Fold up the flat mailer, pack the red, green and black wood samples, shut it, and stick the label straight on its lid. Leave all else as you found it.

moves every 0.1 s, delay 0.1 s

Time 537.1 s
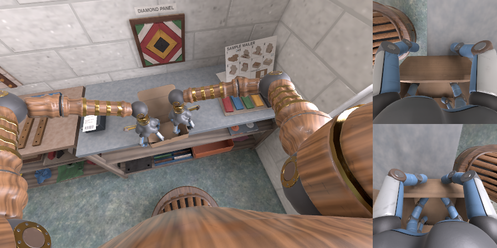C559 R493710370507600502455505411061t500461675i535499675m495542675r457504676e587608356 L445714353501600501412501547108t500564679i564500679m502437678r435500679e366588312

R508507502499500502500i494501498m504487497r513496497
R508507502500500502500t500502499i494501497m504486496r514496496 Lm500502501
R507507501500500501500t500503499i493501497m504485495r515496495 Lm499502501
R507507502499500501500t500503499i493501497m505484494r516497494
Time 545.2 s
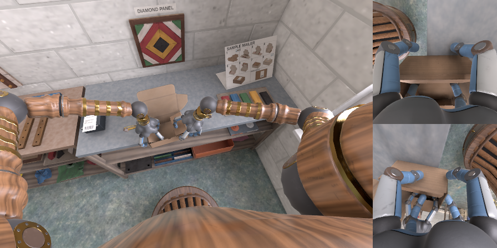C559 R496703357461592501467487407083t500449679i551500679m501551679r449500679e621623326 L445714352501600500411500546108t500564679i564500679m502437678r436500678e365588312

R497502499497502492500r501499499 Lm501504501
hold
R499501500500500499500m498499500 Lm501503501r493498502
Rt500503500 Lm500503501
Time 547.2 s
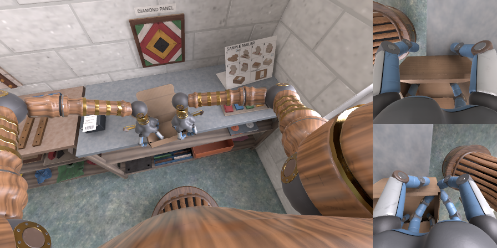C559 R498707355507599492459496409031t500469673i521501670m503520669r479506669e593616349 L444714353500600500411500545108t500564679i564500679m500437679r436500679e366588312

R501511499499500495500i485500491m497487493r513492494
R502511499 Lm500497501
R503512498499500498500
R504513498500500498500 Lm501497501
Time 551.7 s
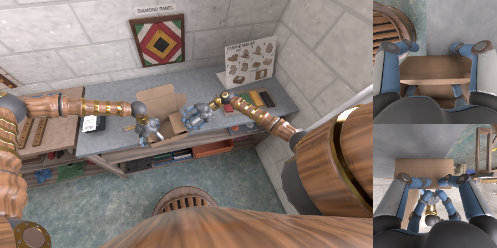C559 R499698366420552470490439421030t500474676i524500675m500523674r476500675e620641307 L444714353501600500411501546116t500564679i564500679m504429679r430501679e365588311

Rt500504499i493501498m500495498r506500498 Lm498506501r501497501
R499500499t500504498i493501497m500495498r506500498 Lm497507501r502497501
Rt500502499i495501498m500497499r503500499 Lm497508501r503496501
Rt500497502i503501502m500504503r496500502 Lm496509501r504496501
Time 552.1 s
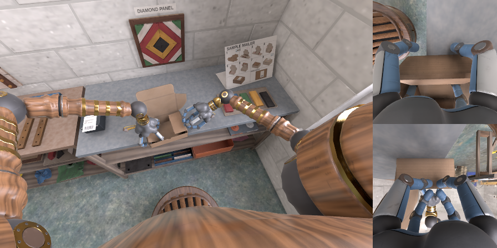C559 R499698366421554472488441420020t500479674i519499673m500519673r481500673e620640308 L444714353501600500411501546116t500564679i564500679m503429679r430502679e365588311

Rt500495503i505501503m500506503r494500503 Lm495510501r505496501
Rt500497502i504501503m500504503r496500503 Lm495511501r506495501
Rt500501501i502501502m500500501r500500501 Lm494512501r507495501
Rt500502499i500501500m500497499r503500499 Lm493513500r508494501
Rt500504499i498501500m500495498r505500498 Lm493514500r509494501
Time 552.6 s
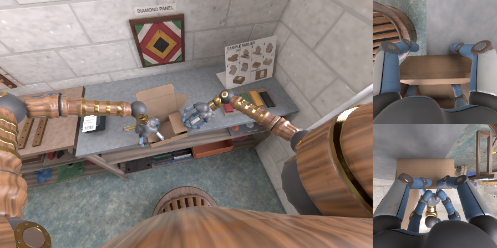C559 R499698367421554472488441420028t500475677i520499674m500523676r477500676e620640308 L444714352501600500412501547115t500564679i564500679m503430679r430502679e365588311

Rt500504499i496501499m500494498r505500498 Lm493513500r509494501
Rt500502500i497501500m500496499r503500499 Lm495511500r508495501
Rt500498501i501501501m501501501r498499501 Lr508496501
hold
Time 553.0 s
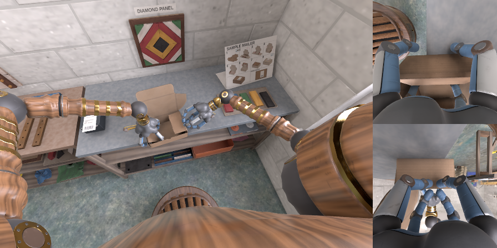C559 R499698366421554472488441420020t500479676i519499674m499519675r481501674e620640308 L444714353501600501412501547107t500564679i564500679m499438679r434499679e365588312

R499504499499499503500 Lm497506500
R501507500498499506500 Lm498505501
R501509500 Lm498504501r506498500
R499509499501500498500t500501499m502498499r502499499 Lr506499500
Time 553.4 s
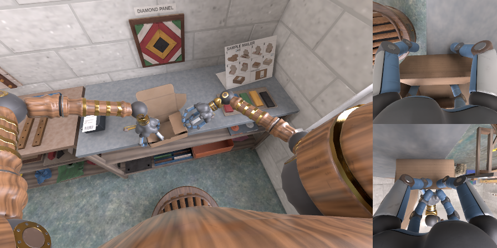C559 R499699367419550470491439421025t500477677i520500675m498522676r478501676e619642307 L445714353501600501412500547106t500564679i564500679m498439679r435498679e365588312

R497507498502500493500i499500500m503496498r504498499 Lm499503501
R497505498502500491500t500502499i498500499m503494497r506497498e505487513
R498505498502500493500t500502499i497500499m504493497r507497497 Lm499502501r506500500
R498505499t500499501i502500501m504498499r502497499 Lm500501501
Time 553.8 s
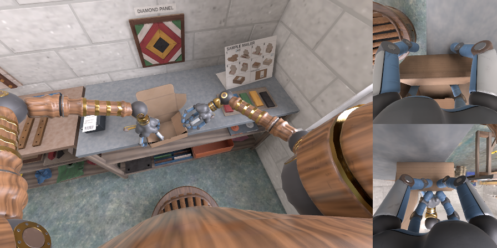C559 R499700367422555471488441420026t500478676i519500675m496524676r476503676e619640309 L445714353501600501412500547107t500564679i564500679m498438679r435498679e365588312

Lr506501500
Rt500498501 Lm500500501
Rm504497499 Lm501499501r506501501
R499506498r503496500 Lm501498502r506502501
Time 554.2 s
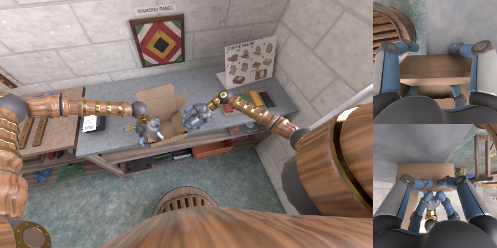C559 R499701367423557472487442420027t500477676i521500676m496525676r476504676e620639310 L445714353501600500412501547107t500564679i564500679m499439678r436498678e365588312

R500508498 Lr505502501
R499510498 Lm501497502
R499511498 Lr505503501
R498510498 Lm502496502
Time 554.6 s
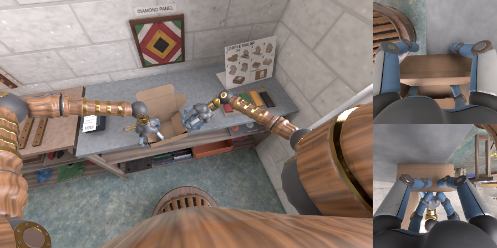C559 R499701367422556472487442420029t500477676i521500676m494526677r474506677e620639310 L445714353501600501412500547107t500564679i564500679m499438678r436498679e365588312

Lm502495502r505504501
hold
Lm503494502
R497509498501500496500 Lm503493502r505505501
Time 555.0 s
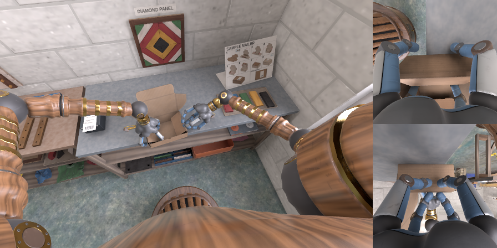C559 R499701367422556472487442420030t500477677i521500676m493527677r473507677e619640309 L444714353501600501412500547107t500564679i564500679m499438678r436498679e365588312

R495504497503500489500 Lr504505501
R493499496507500480500 Lm503492502
R491498495510499471500m506494499 Lr504506501
R490500495512499466500t500501500i499500500m505494499r505494499 Lm503491502
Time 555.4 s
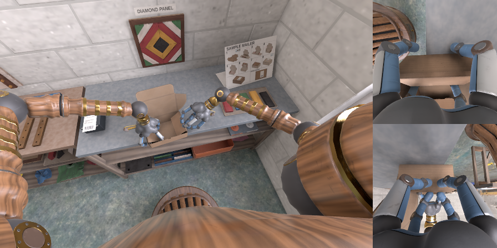C559 R498700367434571476477451416028t500477677i521500676m495525676r476505676e622634315 L444714353501600501412500547107t500564679i564500679m499438678r436498679e365588312

R491503496512500468500t500502499i497500499m505494498r505495498 Lm504490502
R492505497510500473500t500503499i496501498m504494498r506497497e470468549 Lr503507501
R494510497508500478500i494501497m503494497r506497497e467478539 Lm504490502
R496513498507500481500t500503499i494502497m503494497 Lm504489502
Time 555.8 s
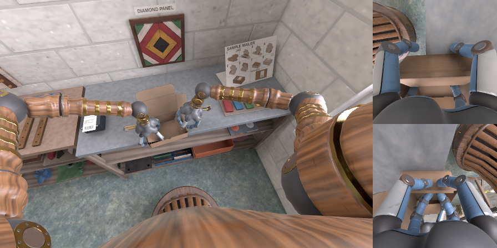C559 R497701366471595489462478410023t500479676i521498675m497521675r479503675e615616337 L445714353501600501412500547108t500564679i564500679m499437678r436499679e366588312

R497515498506500484500i494502497m503493497r506496498 Lr502507500
R498517499506500486500t500504498i493502497m504492497r508496497 Lm505489502
R499516499504500490500i493502497m506491496r509495496
Rt500505497i492503496m507489495r511494495 Lr501503501
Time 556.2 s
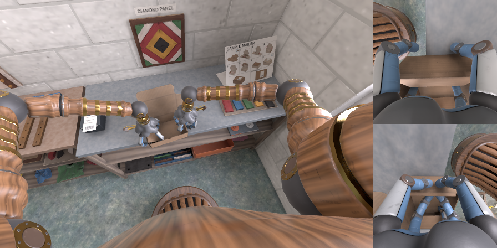C559 R496705366491600498458494409022t500479675i518497674m493521675r479507675e603611348 L444714353501600500412500547109t500564679i564500679m499436678r437503678e366588312

Rt500506497i492503496m508488494r512493494
Ri491503496m508487494r513492494 Lm506489503r500501502
Rt500507497i490503495m508486493r514492493 Lr499501502
R500509499500500498500m505486493r514495493 Lr499500502
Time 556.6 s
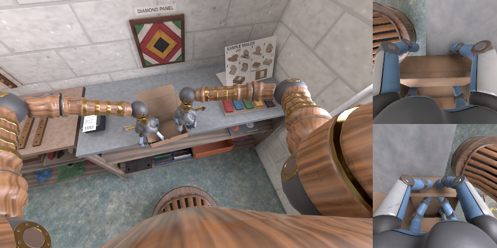C559 R496705366493600498458495409022t500480675i517496673m492521675r479508675e601611349 L444714353501600500411500546109t500564679i564500679m499436678r437503678e366588312

R499506499t500503499i495502498m504493497r507496497 Lr498500501
R496502499500499497500t500499500i500501500m500501500r499500500 Lm507488502r498499501
R494499499i501500500 Lr497499501
R494499499501500497500t500499500i501501500m500502500r498500500
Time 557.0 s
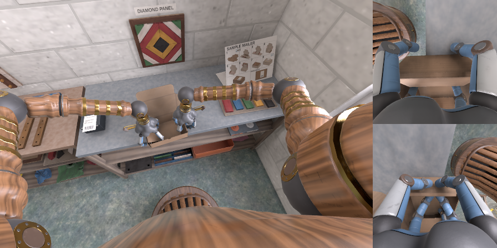C559 R496705365495600498458496409024t500478675i518496674m491522675r478509675e599610349 L444714353501600500411501546109t500564679i564500679m499436679r438502678e365588312

R494500501502500497500t500498500i502501500m501502500r498499500 Lr496498502
R493502504502499496500i501501499m501502500 Lr495498502
R492506506502499494500t500500499 Lr495497502
R492510508503500492500i499501499r499499500 Lr494497502
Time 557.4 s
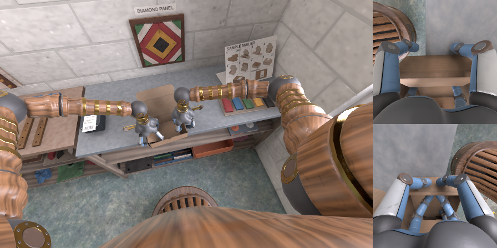C559 R494706366501600500458500409030t500475676i522496674m492525675r476509675e595610352 L444714353501600500411500546110t500564679i564500679m500435679r438502679e365588311

R492513508504500491500t500502499m501500500
R492515507504499490500i497502499r499498500 Lm507489502r493497502
R494512504503499493500t500503498i497502498
R496507501t500504498i496502498r500498500 Lr493496502
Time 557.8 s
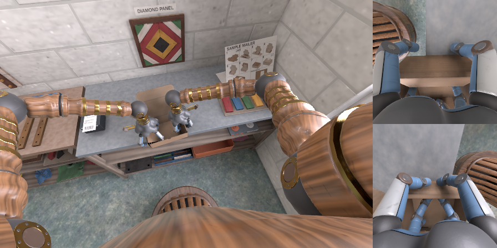C559 R493710370514599505458510410033t500474676i523495674m491526676r475509675e583609356 L444714353501600500411500546113t500564679i564500679m501432679r437502679e366588311

R497504500 Lm505494502r492496501
Rt500496502i504505503m509502501r497491502 Lm504496502
Rt500499501i500505501m509496499r502491500 Lm504499501r493495501
Rt500504499i494504498m507491497r508493497 Lm503501501
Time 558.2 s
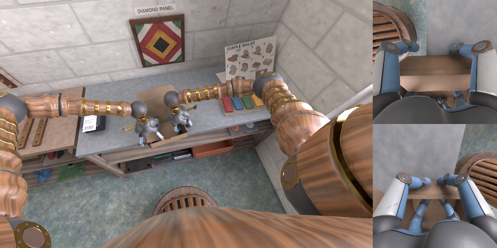C559 R492711370515599506458511410036t500471676i525496676m494527676r473506676e581610356 L444714353501600500411501546118t500564679i564500679m503427680r434501679e365588311

Ri491503496m503492497r509498497 Lt500498500i497500500m500501500r501498501
Ri491502496m501493497r507500497 Lt500493499i490500499m498510499r511500499
Rt500504498i494502497m501496498r504500498 Lt500488498i483500497m498518498r519500497
R499501499t500509496i487501494m500490495r510500495 Lr518500497
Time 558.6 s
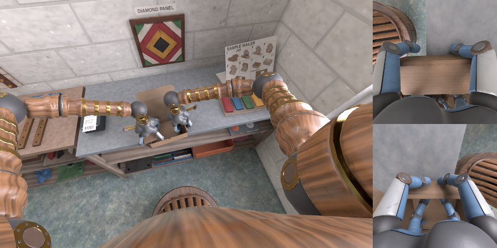C559 R493711370515599506459511410034t500472677i525496676m496525676r475504676e581610356 L444714353501600500411501546112t500560678i558500678m503428678r435501678e365588311

R499499499t500518491i475501485m500477487r522500487 Lt500494499i493500499m498514499r514499499
R499498499499500501500t500524485i466501477m501469479r530499480 Lt500496500i499500501m499510501r505499501
R499498499499500502500t500523486i469502479m503475484r525497484 Lt500498501i501500502m499506502r501499502
R499498498499500503500i474504482m504479487r521497487 Li502500501m499504502
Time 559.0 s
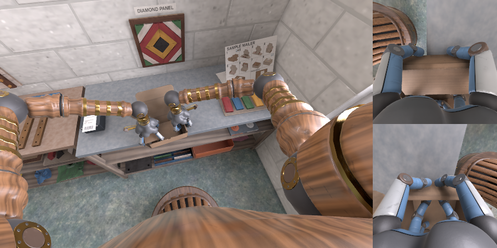C559 R493711370514599505458510410021t500476675i517493672m493517672r483507671e581610356 L445714352501600499412501547097t500553677i549500677m501437677r449501676e366588311

R500498498499499504500m503479487 Li502500501r499499502
R500497499498499505500m507476483 Lr498500502
R500498499498500504500i477504484r523493484 Lm499503501
R500499499499500503500r523493483 Lt500500501i502500500
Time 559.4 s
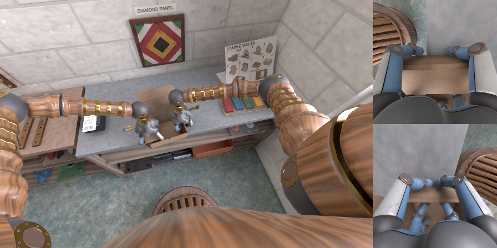C559 R493711370506600502458505409019t500478674i516493672m494517672r484507672e586611354 L445714352501600499412501547097t500553678i551500678m501436677r449500676e366588311

R500498499499499504500i478505485 Lr497500502
R501498499499499504500r522494484 Lm499502501
R501499499499499503500i479505485m505477484
R501499500499500503500
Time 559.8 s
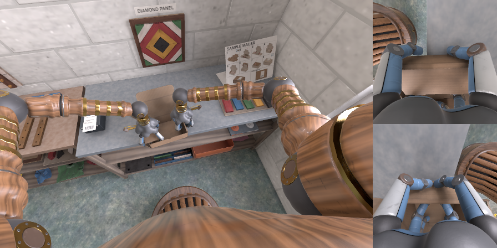C559 R494711370500600500458500409018t500478674i515494672m495516672r484506671e591612352 L445714352500600499412501547098t500554679i553500678m500436677r448500677e366588311

R501499500499500503500 Lt500500499
R501499500499499502500
R501499500499499502500t500516489i481505487m504477483 Lm500502502
R501499500499500502500
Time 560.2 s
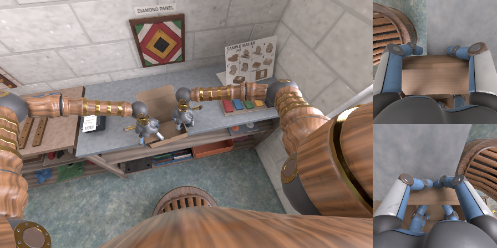C559 R494711370496600498458497409017t500479673i515494671m495516672r484506671e594613350 L445714352500600500412501547098t500554679i553500678m500436677r448500677e366588312

Rt500516490i481505488m505477483
hold
Rr523494483
hold
R500499499500500501500
R500499499499500503500i482506489e504499499
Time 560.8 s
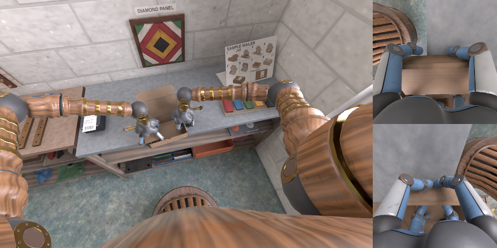C559 R494711371494600498458495409016t500480673i514494671m495516672r484506671e596613349 L445714352501600499412501547098t500554678i553500678m500436677r448500677e366588312

R500500499500499502500
R500500499501499497500r522494485
R499501499502500493500t500515491i483507489
R498502499503500491500
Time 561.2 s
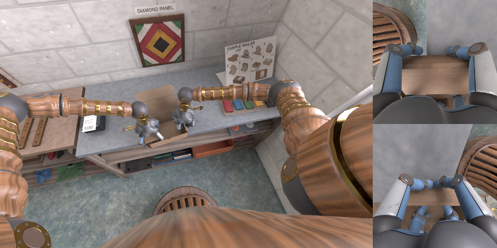C559 R494711371494600498458495409016t500480673i513493671m495516672r484506671e595612350 L444714352501600499412501547098t500554678i553500678m501437677r448500677e366588312

R498503498504499491500m505477484r521494485
R498504498504499491500
R499504499503500492500
R499504499i483509489m504478485
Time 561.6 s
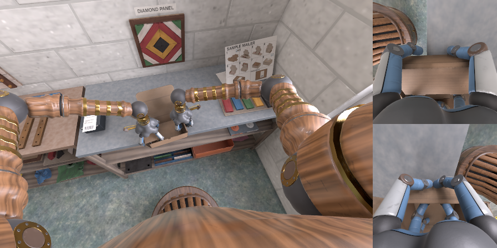C559 R494711371506600502458505409016t500479673i514493671m495515671r485505671e588611354 L445714352501600499412501547098t500554678i553500678m500437677r448500677e366588312

hold
hold
R500504499500499498500 L496503500500498503500t500501500i502500500m500500501r496500502
L495498501501496501500t500509501i510500501m500495502r488500503
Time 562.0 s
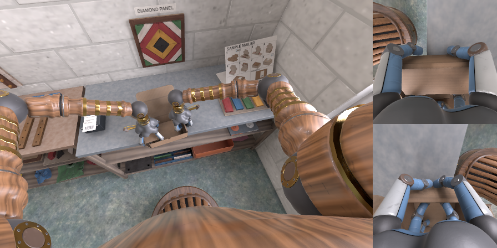C559 R493711371509600503457507410016t500479674i514492672m496515671r485505670e586610355 L444714352501600499412501547098t500554678i553500678m500437677r448500677e366588312

L497495501501497501500t500519501i521500501m500489501r478501502
Rt500516489i484510489r520494486 L500492500501499500500t500522500i523500500m500486500r476501501
L502491500501500498500t500518499
L501492500502500496500
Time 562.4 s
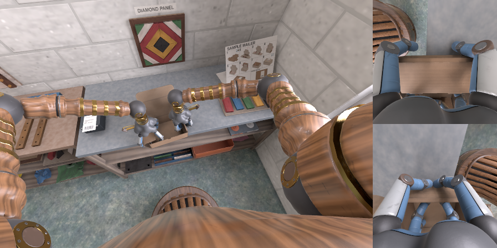C559 R494711370509600503457507410016t500479674i514493672m496515671r485505670e586610354 L444712352502600501410502543126t500572679i571500679m500426679r429500680e364587309

L501493499502500495500t500502500
Ri484511489m503478484 L500493499502500495500i502500500
L500494499502501494500t500498500
L499494499502500494500
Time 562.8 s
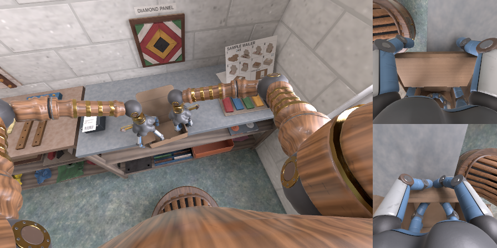C559 R494711370509600503458507410016t500479673i514493672m496515671r485505670e586610354 L444709352509600503410507544140t500581679i578500678m500421679r422500679e360587305

Rt500516490i484512490m502478484r521493486 L500494499502500493500
L500493499502500493500e489500487
L500493499503500493500e489499487
L500493499503500493500
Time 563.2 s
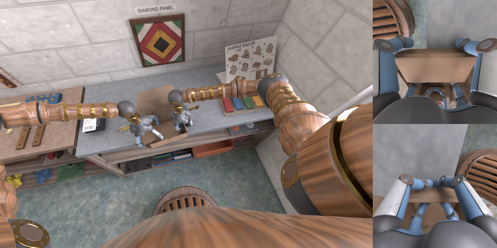C559 R494711370509600503458507410016t500479673i514493672m496515671r485505670e586610354 L444707352519598506411514544139t500579679i579500679m500421679r422500679e354587299

L499492499503500492500
L499490499503500492500
L498488498503500492500
Ri485513490m502477484r521492485 L497488498502500493500
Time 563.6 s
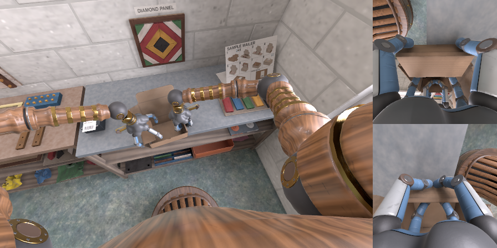C559 R494711370509600503458507410016t500479674i514493672m496515671r485505670e586610354 L444703352529595510413521545139t500579679i579500679m500421679r422500679e348587291

L496489498502500494500
L497490498502500495500
L498494499t500499501
hold
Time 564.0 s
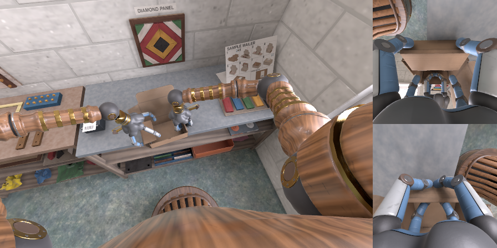C559 R494711370509600503458507410016t500479674i514493672m496515671r485505670e586610354 L443698352539591514416529546139t500580679i579500679m500421679r422500679e344587284

hold
Ri485514491m501477483
Lt500500499i497500500m500503500r502500499
L502499499t500501499i491500500m500509500r508500499
Ri486514491r522491484 L503499499i487500500m500513500r512500500
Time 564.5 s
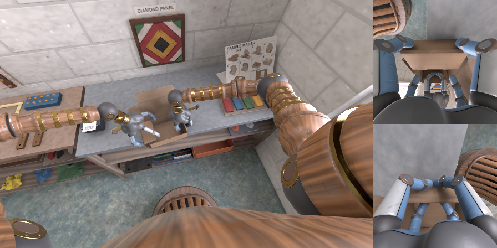C559 R494711370509600503458507410016t500479674i514493672m496515671r485505670e586610354 L443697352539591514416529546138t500579679i579500679m500422679r422500679e343587283

L503500500i500500501m500512500r513500500
Li503500500m500512500r512500500
Lm500512500r512500500
L501500499m500512500r512500500
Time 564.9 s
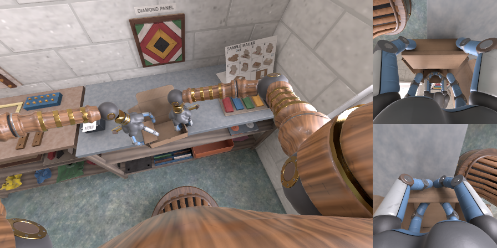C559 R494711370509600503458507410016t500479674i514493672m496515671r485505670e586610355 L444697352539591514416529546125t500580679i575500679m500436679r436500679e344587284

Lm500512500r512500500
Ri486515491m500476482 L501500499500500499500m500512500r511500500
Lm500511500r511500500
Ri485515490m504478485r522490483 L501500500m500512500r511500500
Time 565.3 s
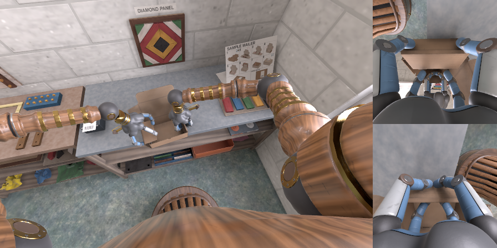C559 R494711370509600503458507410016t500479674i514493672m496515671r485505670e586610354 L444698352540591514416530546110t500580679i576501679m500451679r451500679e343587283

Lm500512500r511500500
L502500500501500499500t500492500i491499500m500506498r506500498
Ri486516491m504477484 Lt500479499i472499497m500519490r519500491
L501501499t500468496i456500491m500531482r531500482
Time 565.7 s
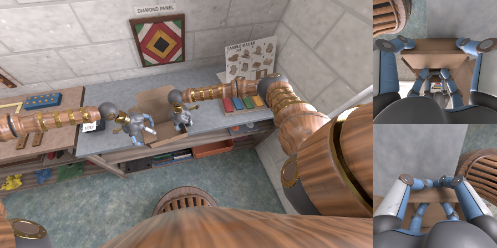C559 R494711370509600503458507410016t500479673i514493672m496515671r486505670e586610354 L444698352541590514417530546096t500579679i575500679m500463679r463500678e343588283

L501500499500500499500t500472494i459500489m500530482r530500482
Lt500474492i465500487m500523488r522500488
L501500500t500488497i482498494m499511499r511500499
L502500500501500499500t500500501i492496498m497503503r504497503
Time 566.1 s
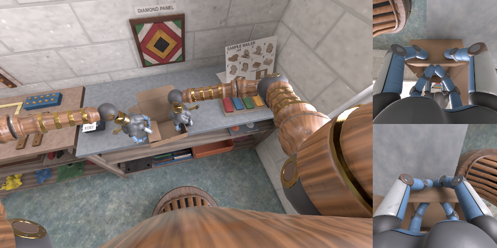C559 R494711371510599503458507410016t500479674i514493672m496515671r485505670e586610355 L444698352541590514417531546030t500542672i537504672m503492662r491503662e343588282

Lt500508504i500495501m497498504r499497504
Ri487517492m504477483 Lt500512504i506496503m497494504r495497504
R501500500500500500500 L501499499500500500500t500512504i512496505m497491506r491497506
Lt500513503i516496505m498488507r487498506
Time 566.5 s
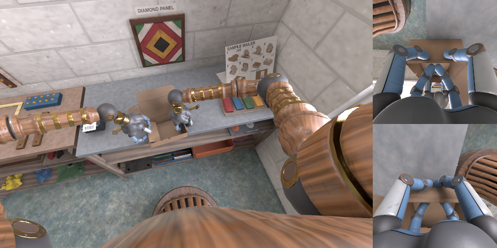C559 R494711371510599503458507410016t500479674i514493672m496515671r486505670e586610355 L443698352542590514417531547033t500543674i536504672m502491668r490502669e343588282

R501500499 Li513498503m500489506r489499505
Rt500515491m504476482r522489483 Lt500497500i499499500m500501502r501500502
L501500499i494499499m500506499r506500500
Lt500493499i492499499m500508498r508500498
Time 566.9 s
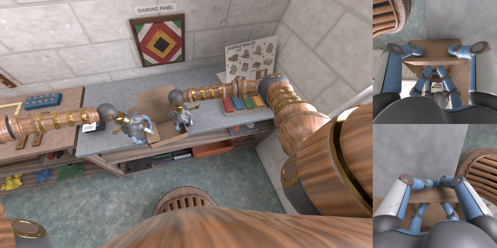C559 R494711370509600503457506410016t500480673i514493672m496515671r486505670e586610354 L443698352542590514417531547059t500557678i552501677m500479676r478500676e343588281

Lt500494499i492500499m500507498r507500498
Ri487518492m503475481 Lt500495499i492500498m500506498r506500498
Lt500497500i496500499m500502500r502500500
Lt500500501i500499500m500499501r498500501
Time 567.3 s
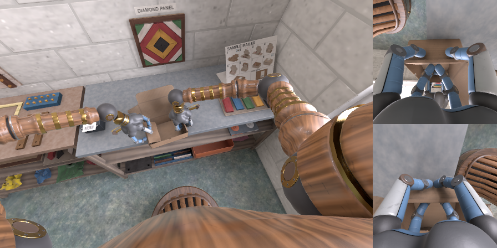C559 R494711370509600503457506410016t500480673i514493672m496515671r486505670e586610354 L443698352542590514417531547042t500549677i544501677m500487674r487500674e343588281

hold
R501501499 Lt500501500r499500501
R501502499501499499500t500514491i488519493 L502500500t500498499i498499500m500502500r502500500
R501503499 L502501500500500499500r503500500
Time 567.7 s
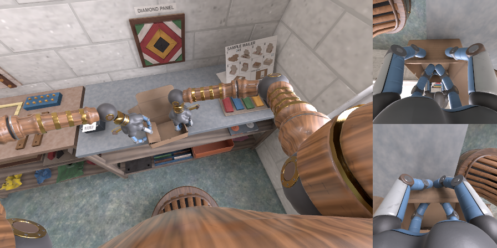C559 R494711370509600503458506410014t500480673i514494672m496514671r486504670e586610354 L443698352542590514417531547043t500549678i544501677m500487675r486500675e343588281

R500502499i488516493m502478484r522491483 L501501499501500498500t500498500m500502500
Rm502478483 L499501499501500498500
L499500499501500498500
Rm502477483 L499500499501500498500
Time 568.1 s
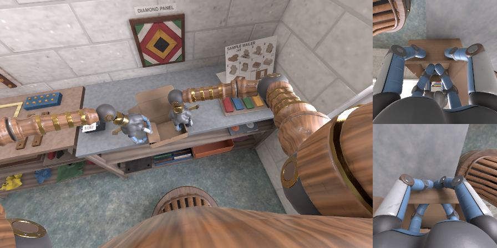C559 R494712371510599503458507409012t500481673i514495671m497514670r487503669e586610354 L443698352544589515418533547040t500547677i544500677m500487676r488500675e342589280

L498500498501499497500
L498500498
L498501498501500498500
L499501499501500497500
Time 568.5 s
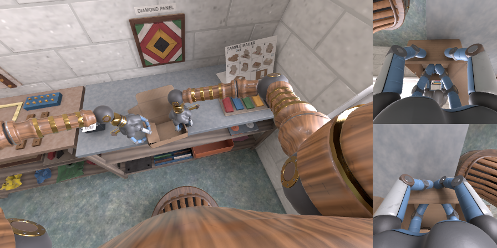C559 R494712371510599503458507409012t500481673i514495671m497513670r487503669e586610354 L442698352547587516419535547040t500546677i543501677m500487676r488500675e341590277

Rt501512492i489515493m502477482r521492483 L498500499501500497500
L498500498501500497500
L497500498501500497500
Ri489515494m502476481r521493483 L497500498501500496500i499500500
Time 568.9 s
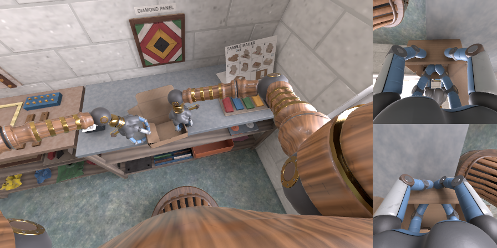C559 R494712371510599503458507409012t500481672i514495671m497514670r487503669e586610354 L441699351551584517421538548040t500546677i543500677m499487676r487500676e340592274

Rt501511493 L498501498502500496500
Rt501511493 L499501498500500501500
Rt501511493 L501502499497500509500i499500500m501503499r503501499e507483527
Rt501511493i489514494m501475480 L505503501493500518500t500499500i498500500m501505498r504501498
